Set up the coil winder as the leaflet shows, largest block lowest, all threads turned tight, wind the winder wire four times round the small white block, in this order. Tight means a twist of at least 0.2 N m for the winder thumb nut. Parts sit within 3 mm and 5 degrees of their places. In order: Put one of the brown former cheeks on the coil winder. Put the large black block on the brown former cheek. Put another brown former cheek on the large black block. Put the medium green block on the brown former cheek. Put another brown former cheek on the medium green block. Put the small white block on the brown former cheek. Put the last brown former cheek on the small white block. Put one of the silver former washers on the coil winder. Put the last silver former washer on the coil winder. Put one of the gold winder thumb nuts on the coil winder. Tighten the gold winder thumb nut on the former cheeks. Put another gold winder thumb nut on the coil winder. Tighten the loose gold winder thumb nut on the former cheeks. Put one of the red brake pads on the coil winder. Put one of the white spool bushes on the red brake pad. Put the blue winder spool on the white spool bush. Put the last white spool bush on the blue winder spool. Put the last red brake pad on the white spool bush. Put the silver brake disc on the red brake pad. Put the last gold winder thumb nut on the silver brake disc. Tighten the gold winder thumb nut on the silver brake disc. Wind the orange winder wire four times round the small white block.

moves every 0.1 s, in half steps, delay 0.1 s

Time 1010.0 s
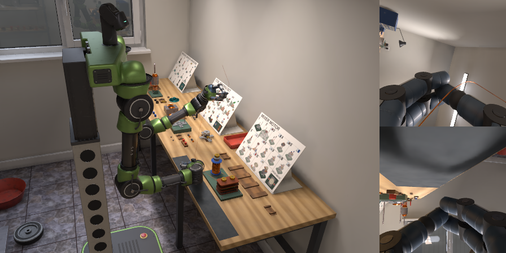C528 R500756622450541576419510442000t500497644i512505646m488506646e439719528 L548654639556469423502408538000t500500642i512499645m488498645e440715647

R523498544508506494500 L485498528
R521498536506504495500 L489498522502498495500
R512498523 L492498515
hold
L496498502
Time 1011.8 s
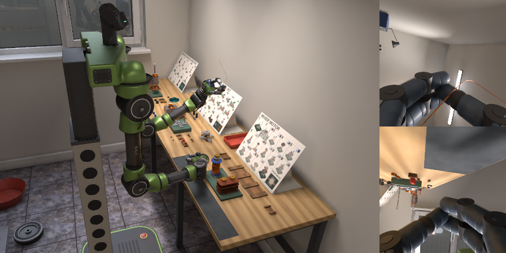C528 R508749631455534583418520447000t500497644i512505646m488506646e446720531 L546647648555464425496409541000t500500642i512499645m488498645e442714651

R506438481514500502500 L496448518492498493500
R506440477513500500500 L498450513493498495500
R507440471512502498500 L500452509493496495500
R507444467512502496500 L503454505493496495500
R510446463513502495500 L504456503
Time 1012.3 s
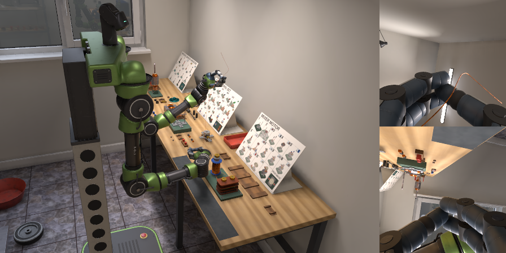C528 R510736628456526586417525450000t500497644i512505646m488506646e444720531 L546637652554457428491412546000t500500642i512499645m488498645e446712652

R514450461512502496500 L502460499495498496500
R519454458512502496500 L503466496495498496500
R522458457510504497500 L502470495
R526460455510504497500 L501474493
R530464455508504498500 L500478491497500499500
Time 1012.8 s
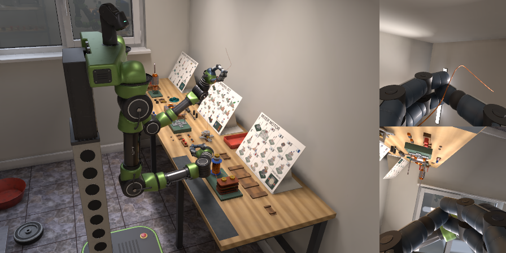C528 R514726620458521588417531454000t500497644i512505646m488506646e442719531 L547629652554453430488414549000t500500642i512499645m488498645e449711653

R535466455508504498500 L499482489
R542470460509504500500 L499484489
R547474464509504500500 L497486490
R554480474508502498500 L498490492
R558484485 L498492492499500498500
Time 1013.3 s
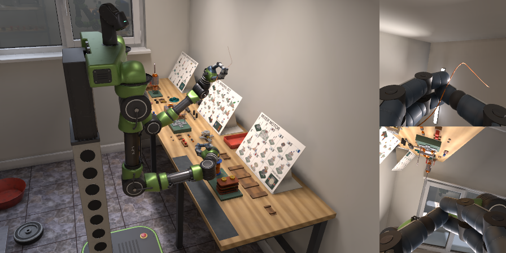C528 R521719611461516591416534458000t500497644i512505646m488506646e444720532 L548625650554452431488414550000t500500642i512499645m488498645e450710652

R562488497 L499494494
R561492504
R556494507 L498496496
R545496508
R528496506
